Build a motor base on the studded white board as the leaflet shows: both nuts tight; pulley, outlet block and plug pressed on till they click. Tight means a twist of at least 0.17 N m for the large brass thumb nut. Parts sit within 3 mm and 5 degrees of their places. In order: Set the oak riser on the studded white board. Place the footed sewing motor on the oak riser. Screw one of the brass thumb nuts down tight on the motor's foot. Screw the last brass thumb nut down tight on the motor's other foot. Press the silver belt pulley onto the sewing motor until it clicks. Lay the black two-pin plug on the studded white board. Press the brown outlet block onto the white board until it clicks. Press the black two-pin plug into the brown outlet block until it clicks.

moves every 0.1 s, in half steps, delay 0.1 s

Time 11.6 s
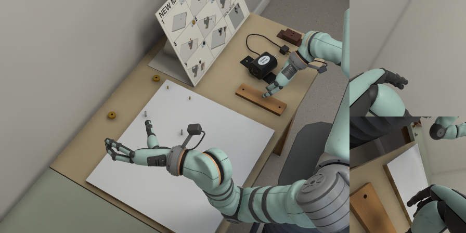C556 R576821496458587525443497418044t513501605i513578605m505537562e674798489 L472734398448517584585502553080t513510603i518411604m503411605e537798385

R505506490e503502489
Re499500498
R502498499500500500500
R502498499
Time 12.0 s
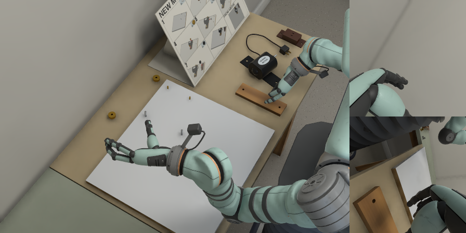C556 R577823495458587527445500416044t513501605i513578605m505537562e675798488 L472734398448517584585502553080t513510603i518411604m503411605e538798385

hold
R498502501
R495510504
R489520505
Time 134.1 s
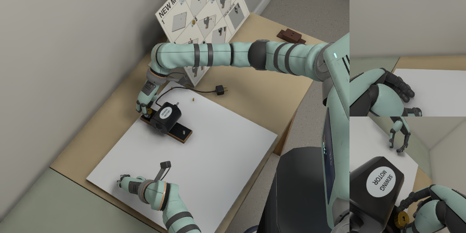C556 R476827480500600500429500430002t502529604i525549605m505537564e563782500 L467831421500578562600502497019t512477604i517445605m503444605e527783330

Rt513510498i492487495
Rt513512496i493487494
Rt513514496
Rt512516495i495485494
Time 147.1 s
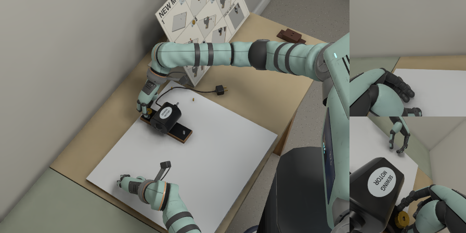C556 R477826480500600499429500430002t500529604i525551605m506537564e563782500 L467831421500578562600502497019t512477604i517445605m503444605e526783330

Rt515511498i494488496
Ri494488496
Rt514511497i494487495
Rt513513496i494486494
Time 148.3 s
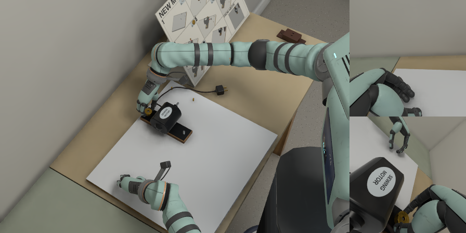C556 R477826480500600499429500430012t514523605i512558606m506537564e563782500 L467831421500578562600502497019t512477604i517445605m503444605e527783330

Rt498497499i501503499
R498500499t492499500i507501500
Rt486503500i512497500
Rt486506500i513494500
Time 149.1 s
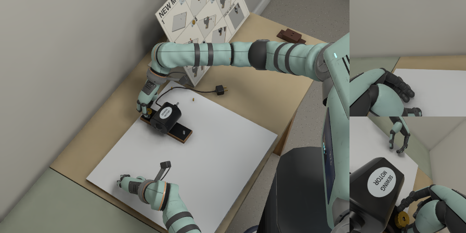C556 R477827480500600499429500430002t500529604i525551605m506537564e563782500 L467831421500578562600502497019t512477604i517445605m503444605e526783330

Rt515511498i494488496
Ri494488495
Rt514512496
Rt513514495i494486494
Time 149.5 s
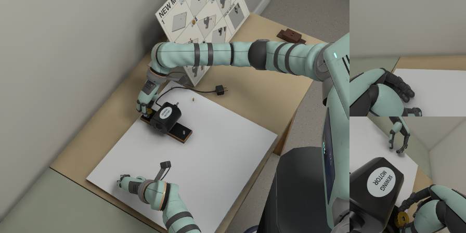C556 R477826480500600499429500430005t504527605i522552606m506537564e563782500 L467831421500578562600502497019t512477604i517445605m503444605e527783330

Rt513515494
Rt512517494i495485494
Rt511518493
hold
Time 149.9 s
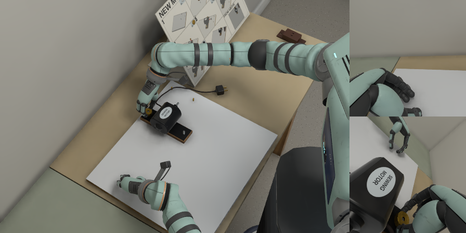C556 R477827480500600499429500430009t510525605i516555606m506537564e563782500 L467831421500578562600502497019t512477604i517445605m503444605e527783330

Rt508519493i500483494
Rt503498500i498502500 Lm496480505
Rt502496500i498505500
Rt500496500
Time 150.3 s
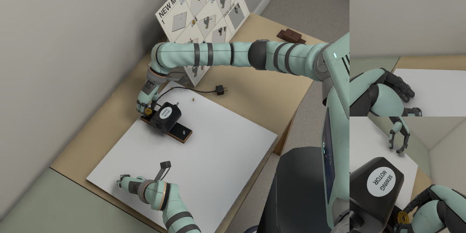C556 R477827480500600499429500430012t514522605i513558606m506537564e563782500 L467831421500578562600502497020t512477604i517445605m503444605e527783330

Rt495498499i504502499
Rt488501500i510499500
Rt485505500i513495500
Rt489507500i510493500
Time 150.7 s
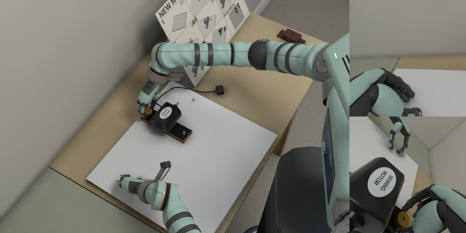C556 R477827480500600499429500430013t503522605i522558606m506537564e563782500 L467831421500578562600502497020t512477604i517445605m503444605e526783330

Rt499510500i503491499
Rt508514498i495486496
Rt513517497i492484495
Rt514511498i493488496
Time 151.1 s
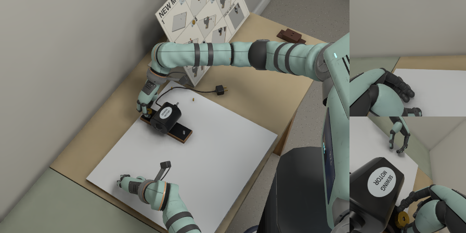C556 R477827480500600499429500430002t501529605i525550605m506537564e563782500 L467831421500578562600502497020t512477604i517445605m503444605e527783330

Rt514511498
Rt513512497i494488495
Rt513514495i495487494 Lm496481505
Rt512516494i494486493
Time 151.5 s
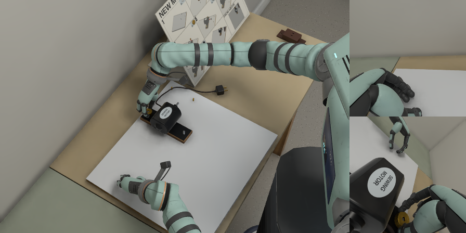C556 R477826480500600499429500430006t505526605i522552606m506537564e563782500 L467831421500578562600502497020t512477604i517445605m503444605e527783330

Rt511517493
Rt510518493
Ri499483494
Rt506519493
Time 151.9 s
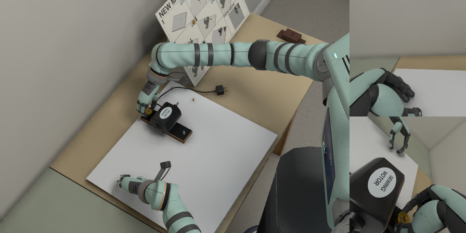C556 R477827480500600499429500430009t514525605i515555605m506537564e563782500 L467831421500578562600502497020t512477604i517445605m503444605e527783330

Rt500500499i498501500
Rt499496499i498504500
Rt498495500i498505500
Rt495497500i501503500
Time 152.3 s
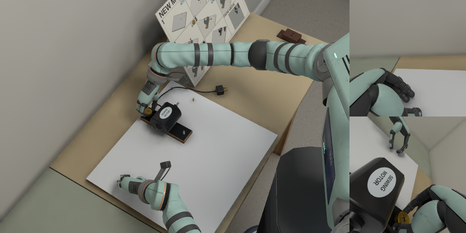C556 R477827480500600499429500430014t515521604i513559605m506537564e563782500 L467831421500578562600502497020t512477604i517445605m503444605e526783330

Rt490500500i508500500
Rt486504500i513496500
Rt486507500i512494500
Rt494508500i506492499
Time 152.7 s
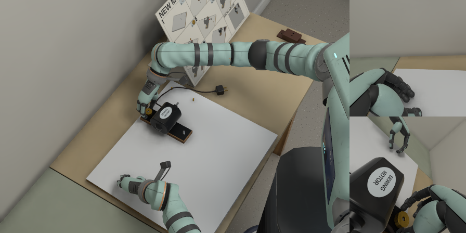C556 R477827480500600499429500430011t501523605i525557606m506537564e563782500 L467831421500578562600502497020t512477604i517445605m503444605e526783330

Rt504513499i497488498
Rt512516497i493484495
Rt515511498i493487495
hold
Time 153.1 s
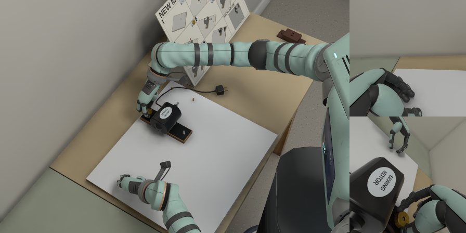C556 R477827480500600499429500430002t502529604i525550605m506537564e563782500 L467831421500578562600502497019t512477604i517445605m503444605e527783330

Rt513511497
Rt513513496i494487494
Rt513514495i493487494
Rt513515495
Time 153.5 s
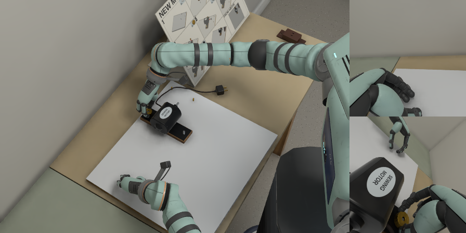C556 R477827480500600499429500430006t505526605i521553605m506537564e563782500 L467831421500578562600502497019t512477604i517445605m503444605e526783330

Rt512517494i495485494
Rt511518493
hold
Rt504500499i498500500
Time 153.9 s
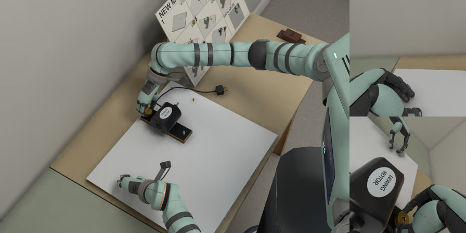C556 R477827480500600499429500430009t512524605i514555605m506537564e563782500 L467831421500578562600502497019t512477604i517445605m503444605e527783330

Rt502498499i498503500
Rt501496500i498505500
Rt499497500i500503500
Rt493499500i506501500
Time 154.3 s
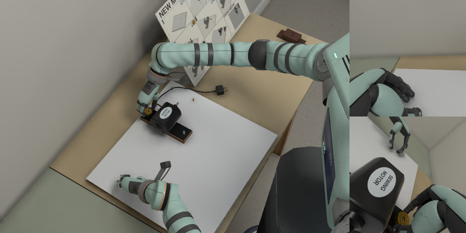C556 R477827480500600499429500430014t514521604i512559605m506537564e563782500 L467831421500578562600502497020t512477604i517445605m503444605e526783330

Rt487502500i511497500
Rt486506500i513494500
Rt491508500i509493500
Rt501511499i501490498
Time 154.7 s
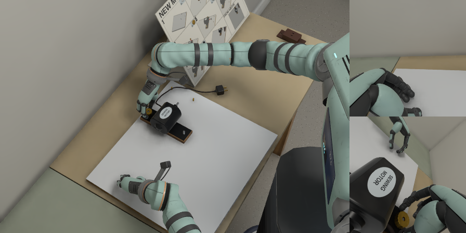C556 R477827480500600499429500430009t499525604i526555606m506537564e563782500 L467831421500578562600502497020t512477604i517445605m503444605e526783330

Rt509515498i494486496
Rt513516497i492484494
Rt514511499i493488496
R498500499t514511498
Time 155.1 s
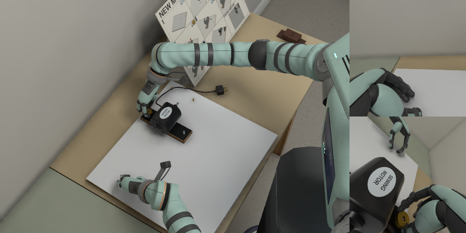C556 R477827480500600499429500430002t501529605i524551605m506537564e563782500 L467831421500578562600502497020t512477604i517445605m503444605e527783330

Rt514512497i494488495
Rt513514495
Rt513515494i495486493
Rt512517493
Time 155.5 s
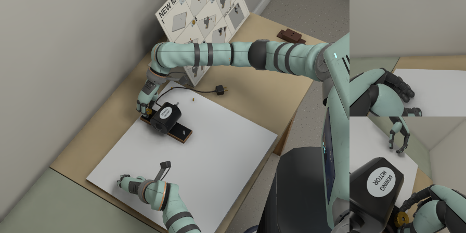C556 R476827480500600499429500430006t506526605i521553606m506537564e563782500 L467831421500578562600502497020t512477604i517445605m503444605e527783330

Ri496484494
Rt510519493
hold
Rt503499500i497502500
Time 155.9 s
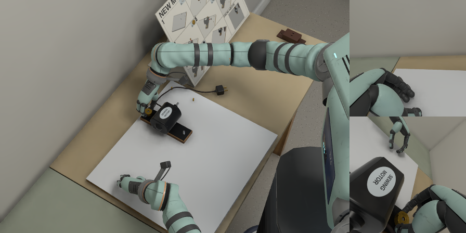C556 R476827480500600499429500430009t512525605i515555605m506537564e563782500 L467831421500578562600502497019t512477604i517445605m503444605e527783330

Rt502496500i497505500
Rt502496500
Rt497497500i503503500
Rt489501500i509499500
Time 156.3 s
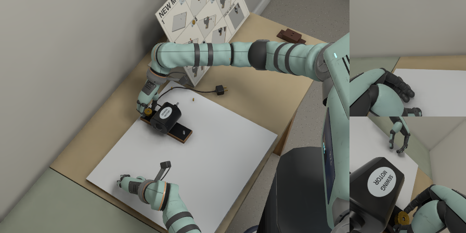C556 R477827480500600499429500430015t513521605i513560605m506537564e563782500 L467831421500578562600502497020t512477604i517445605m503444605e526783330

Rt485505500i513495500
Rt487507499i511494499
Rt496509499i504492499
Rt506513498i496487497
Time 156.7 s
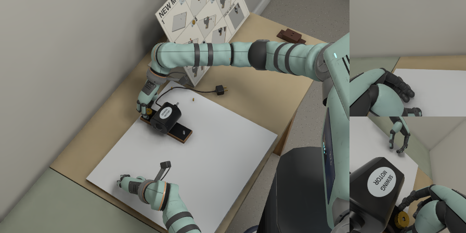C556 R477827480500600499429500430006t498527604i526554605m506537564e563782500 L467831421500578562600502497020t512477604i517445605m503444605e526783330

Rt512516497i492484495
Rt515511499i494487496
Rt515510499
Rt515511497i495487495
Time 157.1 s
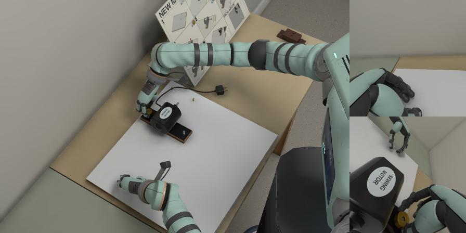C556 R476827480500600499429500430003t501529604i524551605m506537564e563782500 L467831421500578562600502497019t512477604i517445605m503444605e527783330

Rt513513496i493487494
Rt513514495i493486494
Rt513515494
Rt513517494i496485494
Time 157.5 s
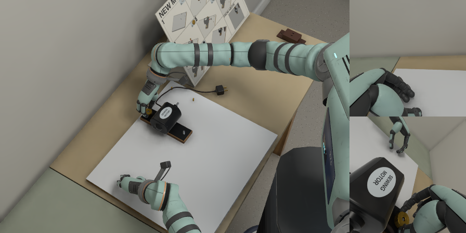C556 R477827480500600499429500430007t506525604i518554605m506537564e563782500 L467831421500578562600502497020t512477604i517445605m503444605e527783330

Rt512518493i497484494
hold
Rt505500500i497501500
Rt504497500i498504500
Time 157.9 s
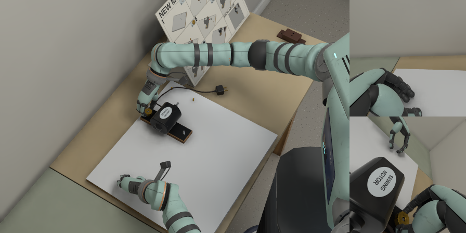C556 R477827480500600499429500430009t510524604i514555605m506537564e563782500 L467831421500578562600502497020t512477604i517445605m503444605e526783330

Rt504496500i499505500 Lm495481505
Rt500497500i501503500
Rt492499500i507501500
Rt486503500i512497500
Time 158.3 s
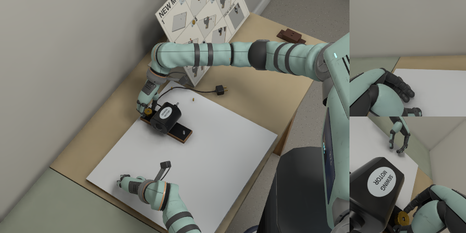C556 R477827480500600499429500430016t511520605i515560606m506537564e563782500 L467831421500578562600502497020t512477604i517445605m503444605e526783330

Rt486507500i513494500
Rt493508499i507493499 Lm496481505
Rt503512499i499489498
Rt511516498i493485496
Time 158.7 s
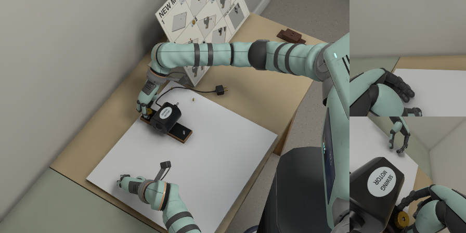C556 R477827480500600499429500430004t500528604i526552605m506537564e563782500 L467831421500578562600502497020t512477604i517445605m503444605e526783330

Rt512516497i492484495
Rt514511498i494488495
hold
Rt514512496i495487494
Rt514514495i494487494
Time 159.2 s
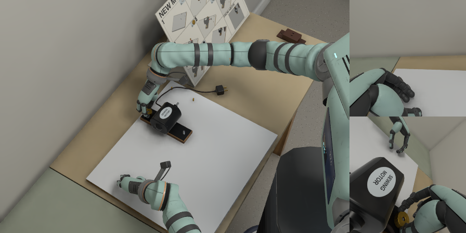C556 R476827480500600499429500430004t503528605i523551605m506537564e563782500 L467831421500578562600502497019t512477604i517445605m503444605e526783330

Ri494486494
Rt514516494i494486494
Ri495485494
hold
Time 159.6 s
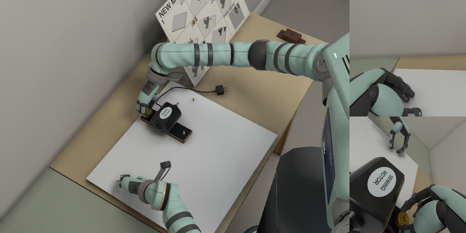C556 R477827480500600499429500430007t505526604i517554605m506537564e563782500 L467831421500578562600502497019t512477604i517445605m503444605e526783330

hold
Rt507513496i501488497
Rt507503498i500498499
Rt507496500i498505500
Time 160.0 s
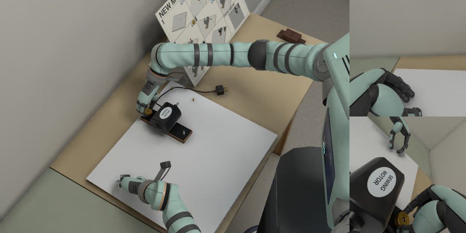C556 R476827480500600499429500429009t507524604i514555605m506537564e563782500 L467831421500578562600502497019t512477604i517445605m503444605e526783330

R500500500t507496500i498505500
Rt504497500
Rt500498500
Rt499499500i500501500
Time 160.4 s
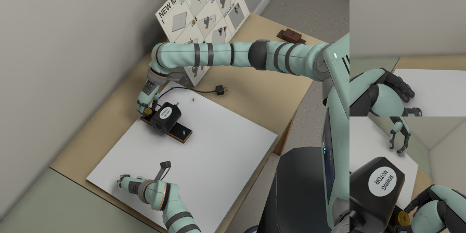C556 R477827480500600499429500430015t514520604i512560605m506537564e563782500 L467831421500578562600502497020t512477604i517445605m503444605e526783330

Rt500501500i500499500
Rt500499500i501500500m500500499
Rt499499501m500500498
hold
Rt499504500i500495500
Rt500506500
Ri500495500
Rt500500499i500498500
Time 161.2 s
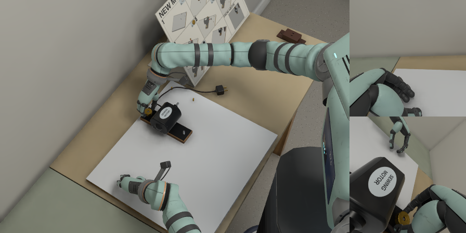C556 R477827480500600499429500430012t513523604i513558606m506537562e563782500 L467831421500578562600502497020t512477604i517445605m503444605e527783330

Rt500505498i501493498
Rt501512497i502487496m500500497
Rt501516495i502483494
Ri502484495
R498498501m500500497
hold
Rm500500497
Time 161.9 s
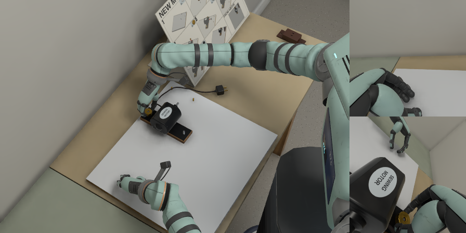C556 R477827480500600499429500430009t513524604i513556605m506537558e563783500 L467831421500578562600502497020t512477604i517445605m503444605e527783330

hold
Rm500500498
Rt501510497i502490497m500500502
Rt500497500i500503500m500500503
Rt499495500i501505500m500500504
Rt494497500i505503500
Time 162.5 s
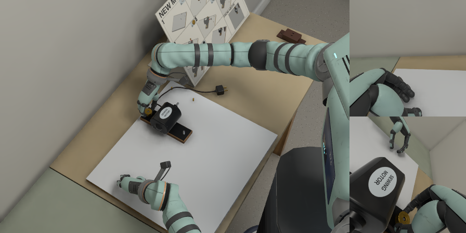C556 R477827480500600499429500430012t513523604i513558605m506537558e563782500 L467831421500578562600502497019t512477604i517445605m503444605e526783330

Rt489501500i511499500m500500502
Rt487505500i513495500
Rt490507500i509493500m500500502
Rt498510500i501491499
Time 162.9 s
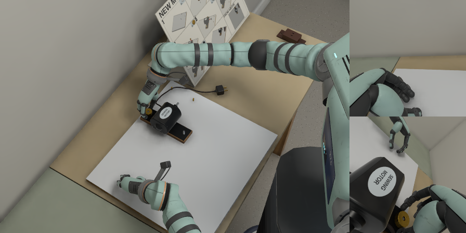C556 R477827480500600499429500430011t501523604i526557605m506537560e563782500 L467831421500578562600502497020t512477604i517445605m503444605e527783330

Rt508514499i494486497
Rt513516497i492484495
Rt514510498i493488496 Lm496482505
Ri494488495
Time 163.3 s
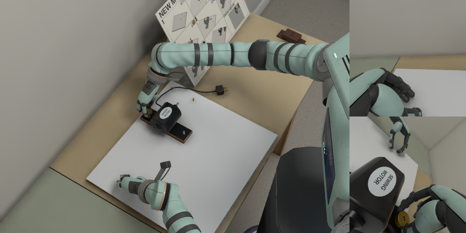C556 R477827480500600499429500430001t501530604i524550605m506537562e563782500 L467831421500578562600502497020t512477604i517445605m503444605e526783330

Rt514511497i494488495m500501501
Rt514512496i494487494
Rt515513495i494487494
Rt515514495i494486494
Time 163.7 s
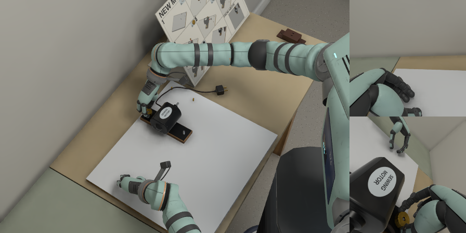C556 R477827480500600499429500429004t502528604i521552605m506538563e563782500 L467831421500578562600502497019t512477604i517445605m503444605e527783330

Rt515515494
Rt515516494
Rt515517494
Rt511515496i499486495
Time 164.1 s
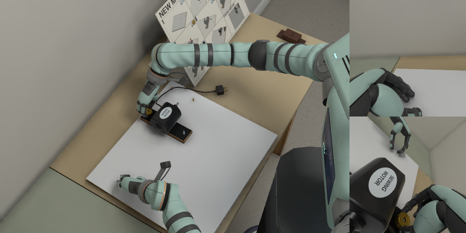C556 R477827480500600499429500429007t503526603i516554605m506538563e563783500 L467831421500578562600502497020t512477604i517445605m503444605e527783330

Rt510506499i497495498
Rt511496501i496505500
Rt510494501i498505500
Ri499504500
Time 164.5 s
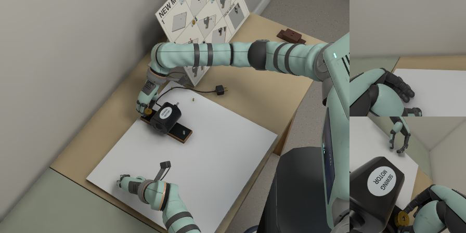C556 R476827480500600499429500429012t510523604i512558605m506538563e563782500 L467831421500578562600502497019t512477604i517445605m503445605e526783330

Rt502498500
Rt499499500i500501500 Lm496481505
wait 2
Rt499499500m500499500
Ri500499500
Rt499496500i500502500
Rt500491500i501508500
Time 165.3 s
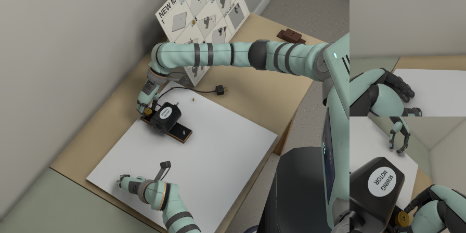C556 R477827480500600499429500430017t513519604i512560605m506537563e563782500 L467831421500578562600502497019t512477604i517445605m503444605e527783330

Rt500491500
Rt500492500m499500500
Rt500494500
Rt500495500
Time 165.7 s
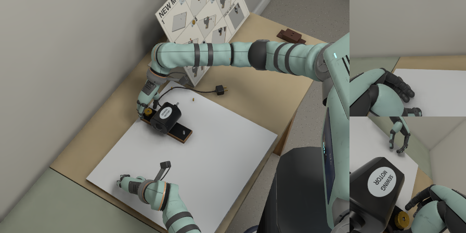C556 R477827480500600499429500430029t513511604i513568605m505537563e563782500 L467831421500578562600502497019t512477604i517445605m503444605e527783330

Rt500496500
R500494500
R500488500
R498476499
R498468499t500499500
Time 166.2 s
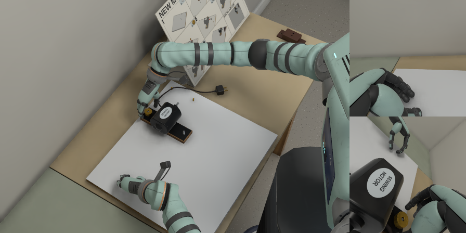C556 R477826480500600499429500430031t512509604i513568605m505537563e563782501 L467831421500578562600502497019t512477604i517445605m503444605e526783330

R499464498502502499500
R498464499t501501500
R498472501500500500500t501502500
R498480501t500502500
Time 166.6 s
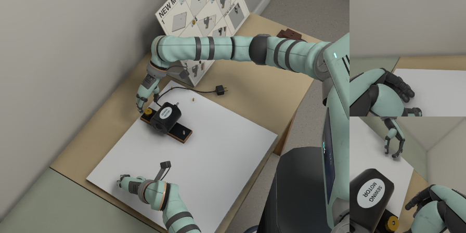C556 R477817480500600500428500430032t513508604i513568605m505537563e563779503 L467831421500578562600502497019t512477604i517445605m503444605e527783330

Rt500502500
R498496499
hold
hold
hold
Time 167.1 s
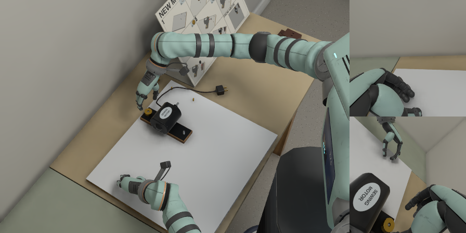C556 R477816480500600500428500430030t513510604i513568605m505537563e563778504 L467831421500578562600502497019t512477604i517445605m503444605e526783330

Rt500498501i500503501m500500503
Rt500492501i502510501m499504519
Rt500485500i505516500m499519535
Rt500483498i505514498m501546536
Rt500487498i502509498m503545522
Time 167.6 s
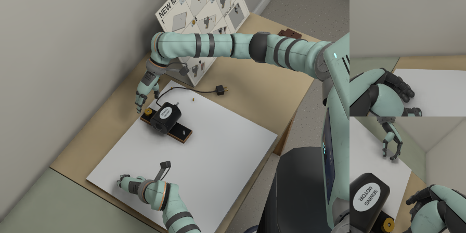C556 R477816480500600500428500430052t513500605i517583606m505546591e563778504 L467831421500578562600502497019t512477604i517445605m503444605e526783330

Ri502504498m500533506
Ri502504499m500515500
hold
hold
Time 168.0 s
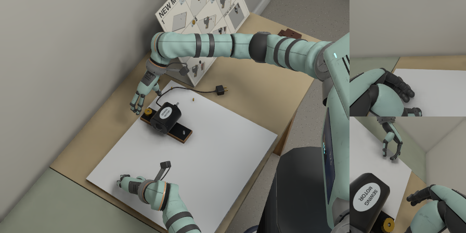C556 R477816480500600500428500430081t513490603i520588605m505589605e563778504 L467831421500578562600502497019t512477604i517445605m503444605e526783330

Rm500501500
Rt500503501i500496501m500496500
Rt500508501i500491501m500491500
Rt500511501i500488500m500488500
Rt500512500m500488500
